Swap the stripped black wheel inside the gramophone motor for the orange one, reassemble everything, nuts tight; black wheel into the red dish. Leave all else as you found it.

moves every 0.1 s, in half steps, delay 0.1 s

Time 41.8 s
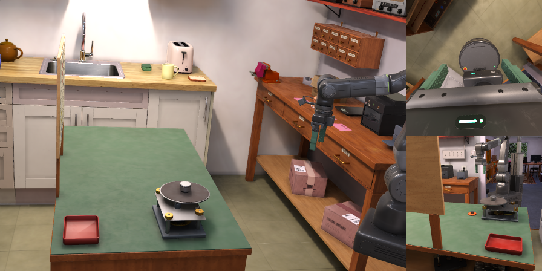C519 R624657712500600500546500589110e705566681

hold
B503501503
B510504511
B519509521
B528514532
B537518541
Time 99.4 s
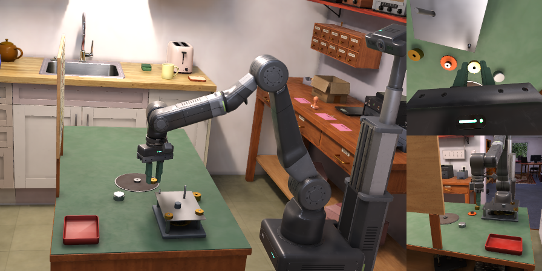C519 R475680643500600500412500453024e558578640

R483520520500590500500
R483522520500590500500
R481522518502588501500
R481524518502588501500
R483528520500590500500
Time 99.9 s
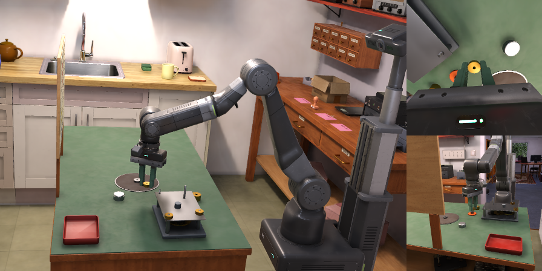C519 R470686648500600501407500536024e551582641

R483534520500590500500
R484538518499584502500
R488542514499562502500
R495540509500540500500
R497530503502520501500
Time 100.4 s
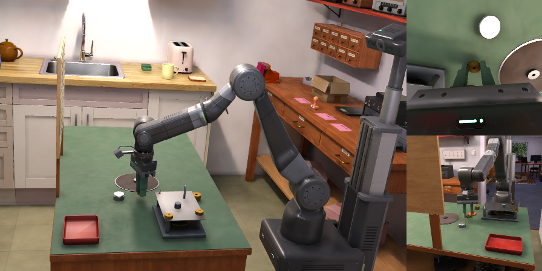C519 R465697653500600500454501589024e543588643

R502520501500506500516
R503510500
hold
hold
hold
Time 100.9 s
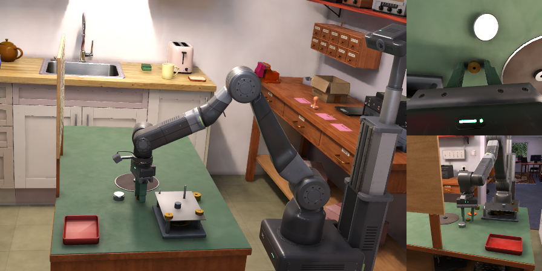C519 R465701653500600500460500591040e540590643

hold
R503482500
R503462500
R507438495502508501500
R513422488500520500500
R528416471500542500500
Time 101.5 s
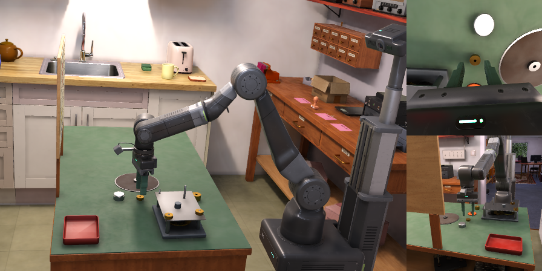C519 R466691652500600500464500593040e544587643

R543420460500564500500
R552434453500576500500
R556450448500584500500
R556464445500586500500
R556474445498588499500
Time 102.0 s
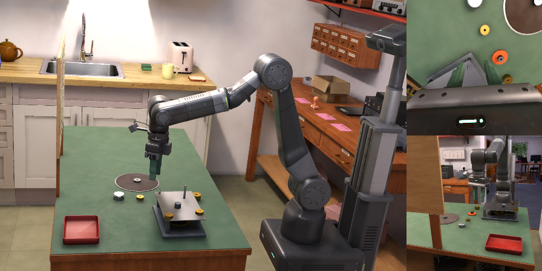C519 R478673640500600500529500596040e561577640

R556482448498588499500
R558486449500588500500
R557490447500586500500
R557494447498586499500
R556500448497588500500
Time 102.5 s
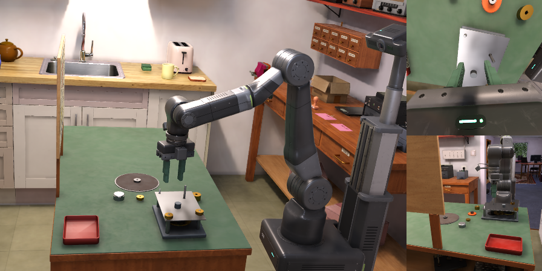C519 R494669625500600500591500542040e575572638

R556504448499588502500
R556508448500588500500
R556514448500586500500
R553522451498580499500
R545526457498572499500
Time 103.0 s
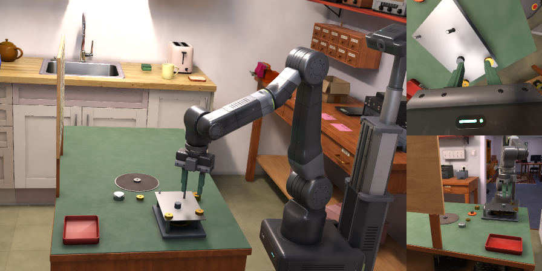C519 R509672610499600500592501462040e586569637

R532528470500552500500
R519526485500530500500
R510516495498514499500
hold
hold
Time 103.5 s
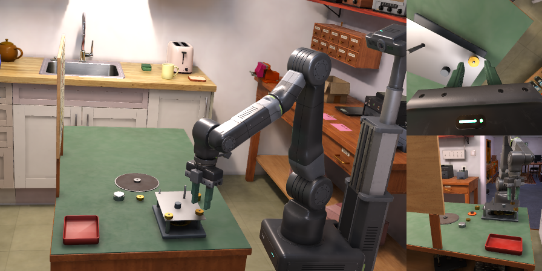C519 R515678605500600500574500433040e587569635

hold
hold
hold
R499500502
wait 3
R500516500
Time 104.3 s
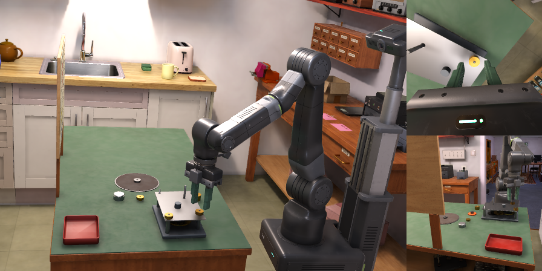C519 R515678605500600500574500433040e587569634

R500530500
R500530500
R502522501
R502512501
hold
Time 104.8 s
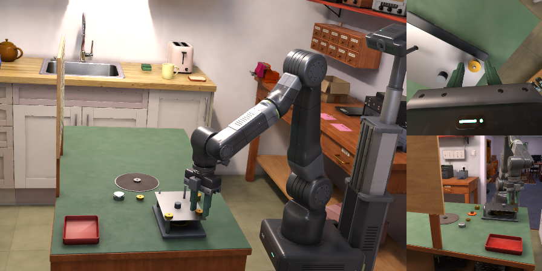C519 R515685605500600500574500433040e583570632

hold
R502500501500500503470
hold
R502498501500500500500
hold
hold
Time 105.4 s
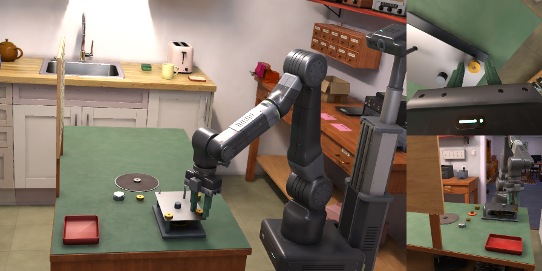C519 R515685605499600500574501433040e583570632

hold
hold
hold
hold
hold
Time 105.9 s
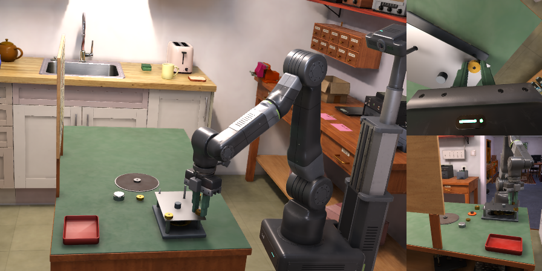C519 R515685605500600500574500433024e583570632

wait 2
R500500500500454500500
R500500500500408500500
R500500500500392500500
R500500500500392500500
R500500500500392500500
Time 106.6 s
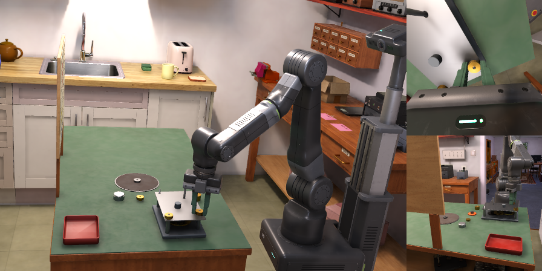C519 R515685605500600500600500492024e583570632

R500500500500392500500
R500500500500392500500
R500500500500392500500
R500500500500392500500
R500500500500392500500
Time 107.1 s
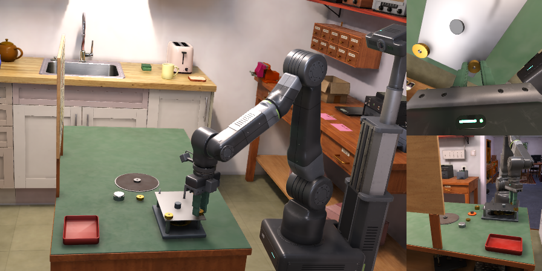C519 R515685605500600500557500582024e583570632

R500500500500392500500
R500500500500392500500
R500500500500392500500
R500500500500390500500
R500500500500390500500
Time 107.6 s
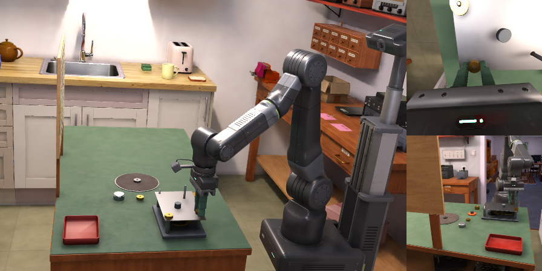C519 R515685605500600500459500591024e583570632

R500500500500392500500
R500500500500392500500
R500500500500392500500
R500500500500392500500
R500500500500392500500
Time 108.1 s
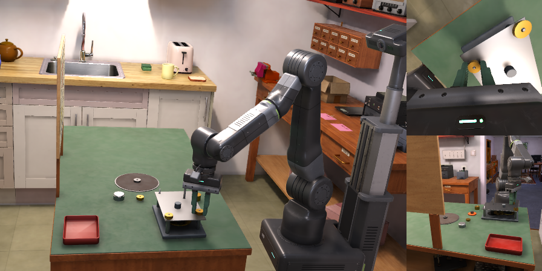C519 R515685605500600500401500510024e583570632

R500500500500392500500
R500500500500392500500
R500500500500392500500
R500500500500390500500
R500500500500390500500
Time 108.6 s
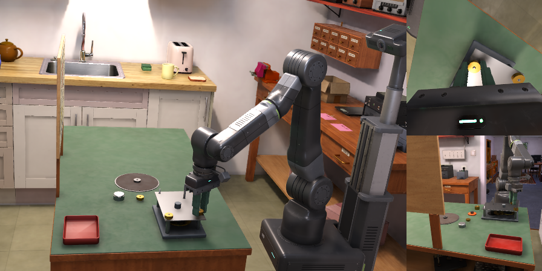C519 R515685605500600500441500420024e583570632

R500500500500392500500
R500500500500392500500
R500500500500400500500
R500500500500438500500
R500500500500478500500
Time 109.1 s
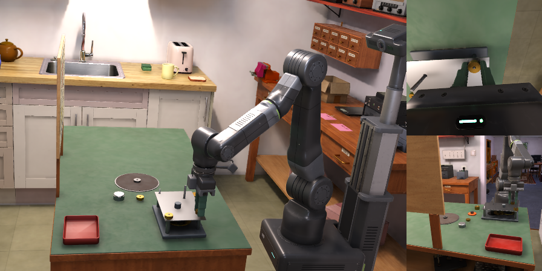C519 R515685605500600500533500405024e583570632

hold
hold
R500500500500502500510
R500500500500502500509
hold
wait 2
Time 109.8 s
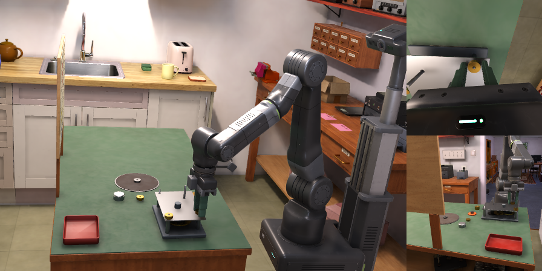C519 R515685605500600500537500407033e583570632

hold
R502498501500508500500
R502498501500546500500
R502500501500586500500
R502500501500604500500
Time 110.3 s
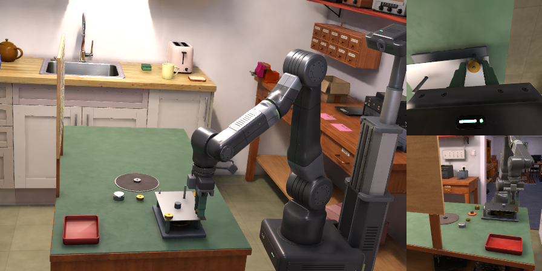C519 R515685604500600500513500401033e583570632

R502498501500608500500
R502498501500610500500
R500500503500608500500
R500500503500608500500
R502500501500608500500
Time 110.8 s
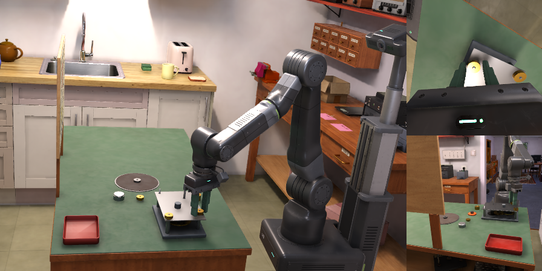C519 R515685605500600500421500438033e583570632

R503498500500608500500
R502498501500608500500
R502500501500608500500
R502500501500608500500
R500500500500608500500
